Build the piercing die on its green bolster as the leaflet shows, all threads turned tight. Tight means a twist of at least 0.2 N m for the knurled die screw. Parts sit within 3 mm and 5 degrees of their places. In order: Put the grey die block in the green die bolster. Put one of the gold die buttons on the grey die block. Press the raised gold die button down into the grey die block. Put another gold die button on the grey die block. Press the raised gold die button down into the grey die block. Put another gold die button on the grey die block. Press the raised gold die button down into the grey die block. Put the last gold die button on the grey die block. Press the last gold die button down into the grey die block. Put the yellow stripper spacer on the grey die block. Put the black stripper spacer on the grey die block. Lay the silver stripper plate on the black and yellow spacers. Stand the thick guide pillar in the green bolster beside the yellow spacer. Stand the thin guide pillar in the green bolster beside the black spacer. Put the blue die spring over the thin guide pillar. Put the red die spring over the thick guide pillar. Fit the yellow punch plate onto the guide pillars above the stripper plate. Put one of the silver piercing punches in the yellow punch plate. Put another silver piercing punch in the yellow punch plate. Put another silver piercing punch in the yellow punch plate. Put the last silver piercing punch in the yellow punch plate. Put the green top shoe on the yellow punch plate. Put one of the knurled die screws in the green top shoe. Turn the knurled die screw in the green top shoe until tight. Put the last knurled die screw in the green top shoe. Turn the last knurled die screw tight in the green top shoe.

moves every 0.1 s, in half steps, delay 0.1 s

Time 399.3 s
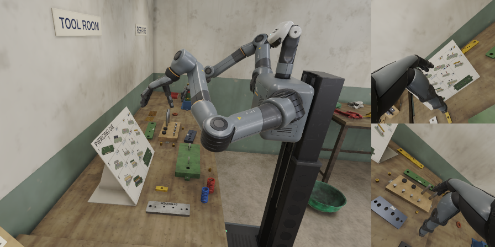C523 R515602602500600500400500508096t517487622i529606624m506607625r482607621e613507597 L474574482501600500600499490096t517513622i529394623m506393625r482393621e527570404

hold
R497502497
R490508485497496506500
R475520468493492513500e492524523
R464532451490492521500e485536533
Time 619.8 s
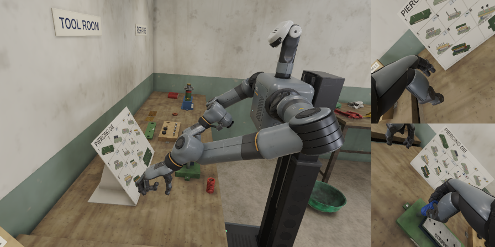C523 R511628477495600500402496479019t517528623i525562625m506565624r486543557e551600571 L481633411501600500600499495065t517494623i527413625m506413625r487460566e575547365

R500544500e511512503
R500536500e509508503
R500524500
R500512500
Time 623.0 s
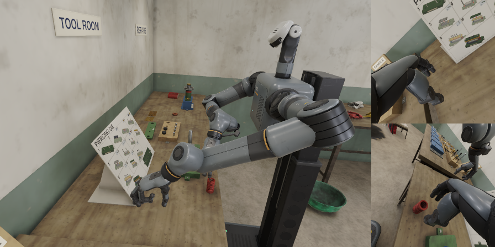C523 R535634449499600500461499408052t516512623i527581625m506581624r487540567e543595562 L480633396500600501600500495065t517494623i527413625m506413625r487460566e579542365

R510518487500486500500
R506512494
hold
hold
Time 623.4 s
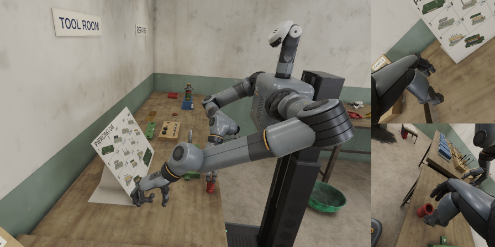C523 R537638446500600500469500405052t516512623i527581625m506581624r487540567e543595560 L480633396500600501600500495065t517494623i527413625m506413625r487460566e579542365

hold
R499502501
R499508501
R500516500
R500524500497500500500
R500528500
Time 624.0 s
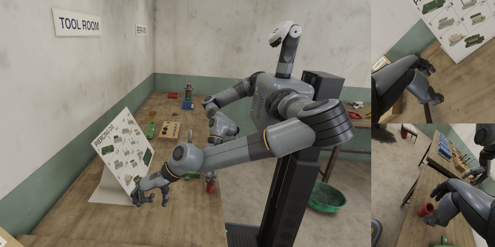C523 R537639446500600500469499405052t516512623i527581625m506581624r487540567e543595560 L480633396500600501600500495065t517494623i527413625m506413625r487460566e579542365

R500530500
R500524500
R500514500
R500506500
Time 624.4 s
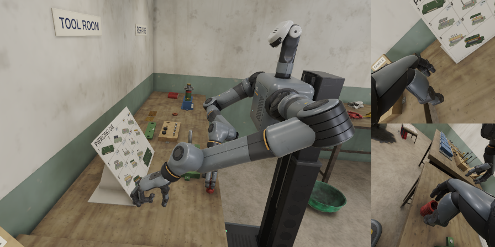C523 R537645446500600498469498405052t516512623i527581625m506581624r487540567e545598560 L480633396500600501600500495065t517494623i527413625m506413625r487460566e579542365

hold
hold
Rt500503500i500497499m500497500
Rt500506500i500495499m500495500
Ri500495500
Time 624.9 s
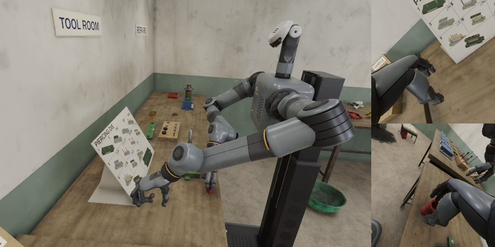C523 R537646446500600498469498405052t517512624i527580625m506581624r487540567e545598560 L480633396500600501600500495065t517494623i527413625m506413625r487460566e579542365

Rt500505500i500496500m500495500
Rt500504500i500496500m500495500
Rt500504500i500495500
Rt500504500m500495500
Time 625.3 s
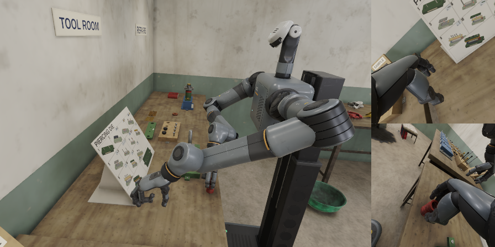C523 R537646446500600498469498405039t517519624i526574624m506574624r487540567e545598560 L480633396500600501600500495065t517494623i527413625m506413625r487460566e579542365

Rt500504500i500496500m500495500
Rt500504500i500495500
Rt500504500m500495500
Rt500499500i500496500m500501500
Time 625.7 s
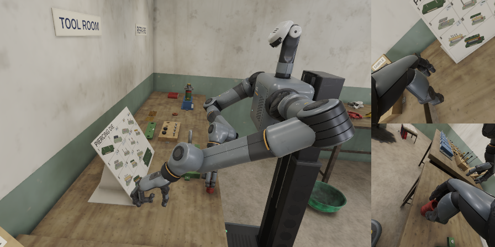C523 R537646446500600498469498405030t517522624i526569625m506569624r487540567e545598560 L480633396500600501600500495065t517494623i527413625m506413625r487460566e579542365

Ri500495500
Rm500501500
Rt501509498i500498499m500496499r500500499
Rt501515497i500498498m500493498r500500497
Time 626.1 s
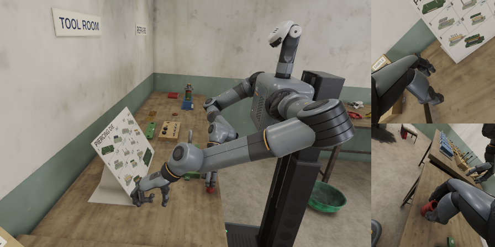C523 R537646446500600498469498405030t516521624i525565625m506570625r487540567e545598560 L480633396500600501600500495065t517494623i527413625m506413625r487460566e579542365

Rt501512498i500499499m500495499
Rt501511498i500496499m500495499r500500497
R501492501t501512498i499494499m500493498r500500497
R500482503500498500500t501513497i499493498r500500497
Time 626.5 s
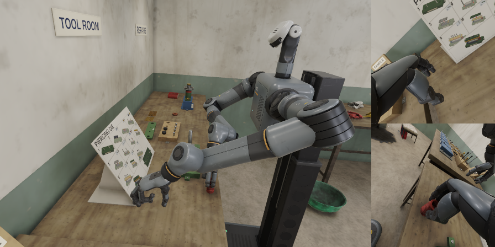C523 R537646446500600498469498405026t517525623i525566624m506568625r487541563e545598560 L480633396500600501600500495065t517494623i527413625m506413625r487460566e579542365

R502470513500492500500t501514497i499492498m500492497r500500497
R503462525500484500500m500492497r500500497
R504464542500474500500t501516496m500491497
R504472554500466500500t501518495i499491498m500490497r500501497
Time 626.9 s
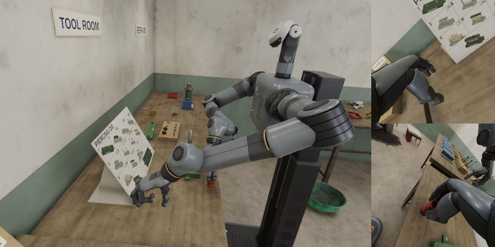C523 R537640450500600498477498403025t517525623i525566624m506568624r487541560e544595563 L480633396500600501600500495065t517494623i527413625m506413625r487460566e579542365

R504478559500464500500t501520495
R505480561500462500500
R507480562501460499500t502519495m500490496r500501499e494430550
R507478562501460499500
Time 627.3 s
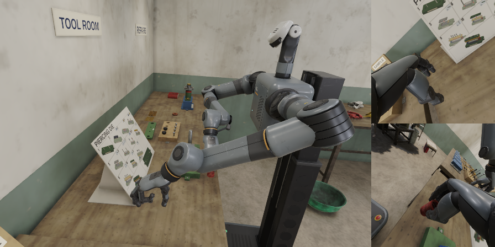C523 R538635463499600498504498400025t516525623i525566625m506568625r487542557e542583575 L480633396500600501600500495065t517494623i527413625m506413625r487460566e579542365

R505480561501462499500
R505480561501462499500
R505480561501462499500
R507480562501460499500
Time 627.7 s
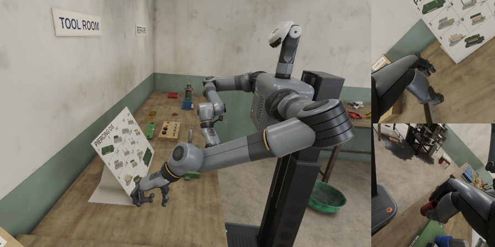C523 R539631476499600499532499405025t516525623i525565625m506568625r486542557e543571584 L480633396500600501600500495065t517494623i527413625m506413625r487460566e579542365

R505480561500460500500 L500500500
R505480561500462500500
R505480564501462499500
R505480564501460499500
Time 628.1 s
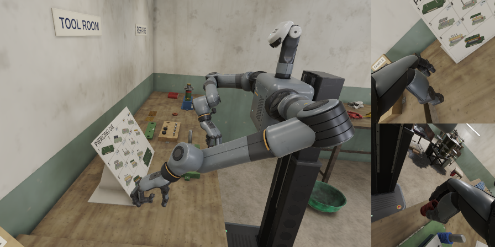C523 R540627489499600498558499418025t516525623i525565625m506568625r486542557e547565591 L480633396500600501600500495065t517494623i527413625m506413625r487460566e579542365

R504480562501460499500
R504480559501464499500e513478515
R502484549501470499500
R503488537501476499500
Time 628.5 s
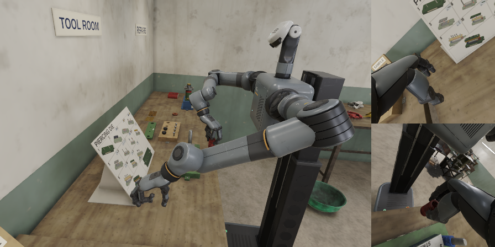C523 R541623502499600499578500437025t516525623i525565625m506568625r486542557e550561596 L479633396500600501600500495065t517494623i527413625m506413625r487460566e579542365

R502494521501486499500
hold
hold
hold
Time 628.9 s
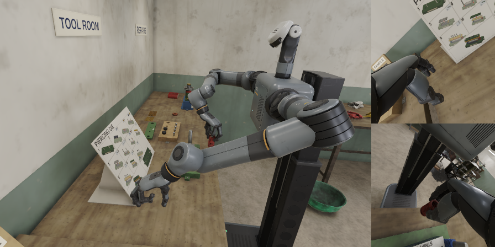C523 R541622505500600499583499444025t516525623i525565625m506568625r486542557e552560597 L480633396500600501600500495065t517494623i527413625m506413625r487460566e579542365

B504500500
B516500500
B532500500
B545500500
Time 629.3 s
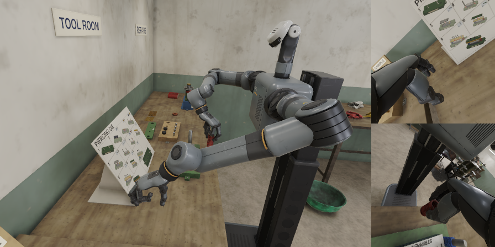C523 R540621505500600499583500444025t516525623i525565625m506568625r486542557e549560597 L478632396500600501600500495065t517494623i527413625m506413625r487460566e576542365

B551500500
B548500500
B539500501
B524500501
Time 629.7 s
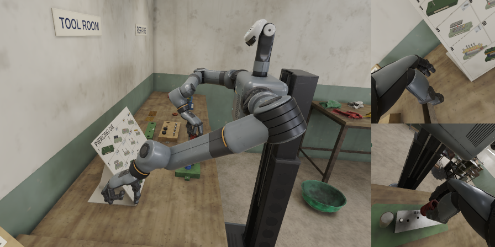C523 R515622508501600499583499444025t516525623i525565625m506568625r486542557e529560599 L454633398501600501600499495065t517494623i527413625m506413625r487460566e556542367

hold
hold
hold
hold
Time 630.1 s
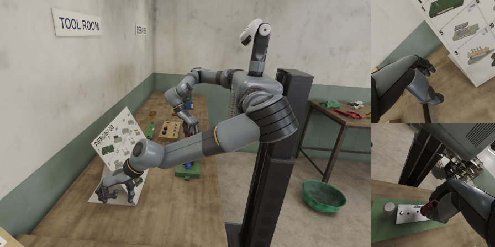C523 R513621508500600499583499444025t516525623i525565625m506568625r486542557e523560599 L451632398500600501600500495065t517494623i527413625m506413625r487460566e550542367

hold
R496494507500496500500
R500484514500490500500
R506472525500480500500
